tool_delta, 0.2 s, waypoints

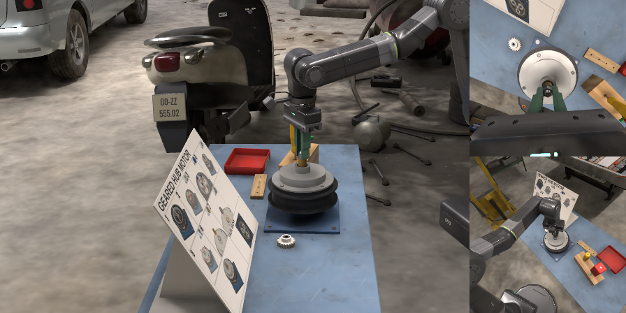R 143 625 1530, 0 100 0, -42 0 91, 18. Base. Camera 806, -2 38 92, 100 4 0

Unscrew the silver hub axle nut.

R500500501500500399482 B500500500
